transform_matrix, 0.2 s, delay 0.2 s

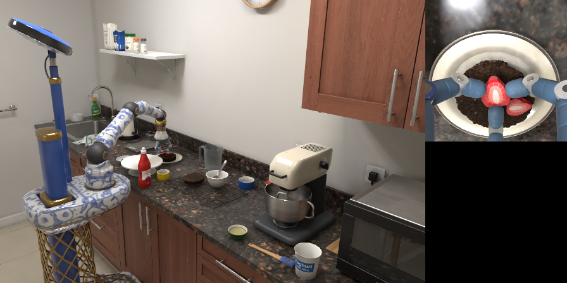R 600 267 56, -1 -1 -100, 93 37 -1, 24, tips 0 -21 133, 17 10 133, -17 9 133. Base. Camera -610 -1716 871, 61 73 -31, 77 -64 1
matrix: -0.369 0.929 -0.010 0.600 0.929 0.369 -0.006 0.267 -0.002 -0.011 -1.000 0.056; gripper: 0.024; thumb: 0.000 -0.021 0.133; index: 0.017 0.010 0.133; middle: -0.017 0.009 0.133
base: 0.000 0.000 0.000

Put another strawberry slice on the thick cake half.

matrix: -0.347 0.938 -0.009 0.600 0.938 0.347 -0.005 0.267 -0.002 -0.010 -1.000 0.034; gripper: 0.021; thumb: 0.000 -0.021 0.132; index: 0.016 0.009 0.132; middle: -0.016 0.009 0.132
